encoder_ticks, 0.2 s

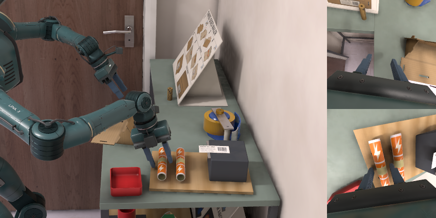R joints 72 51 -72 89 -116 80 -41, 575 -307 41, 34 -6 -94, 92 -19 34, 44. L joints 71 51 -77 119 -129 70 52, 506 155 64, 56 -19 -81, -31 -95 1, 55. Torso joints 386. Base. Camera 309 -1665 904, 17 88 -45, 98 -18 3
2868,2626,1225,3065,729,2956,1582,44,2853,2631,1172,3399,582,2842,2638,55,386,0,0,2048

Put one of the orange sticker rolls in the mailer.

2868,2626,1225,3065,729,2956,1582,20,2853,2631,1172,3399,582,2842,2638,55,386,0,0,2048
